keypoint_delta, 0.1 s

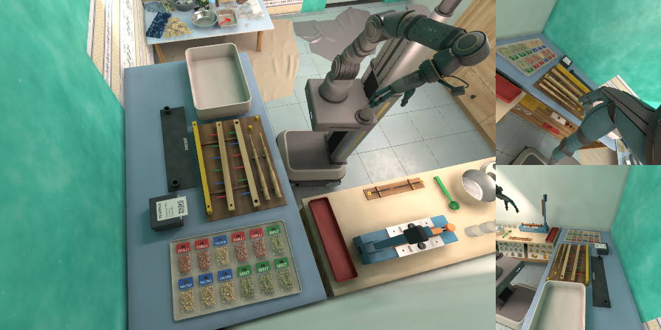R 454 582 502, 0 100 0, -100 0 -4, 81, tips 13 -10 103, 18 89 104, 3 90 105. Base. Camera 1001, 3 90 44, 100 -3 0

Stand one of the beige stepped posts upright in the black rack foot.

R499500500500500500500500500 B554477528
